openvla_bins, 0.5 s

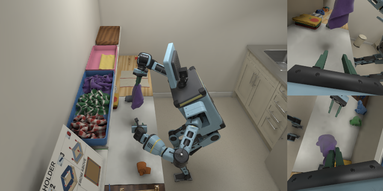R -49 -91 1683, -24 94 26, -74 -1 -67, 6. L -36 226 1634, -4 -20 98, 100 -2 4, 46. Base. Camera 1348, 2 -78 -62

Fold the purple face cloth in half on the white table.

128 127 127 142 76 115 14 130 122 140 136 127 128 113 128 128 128
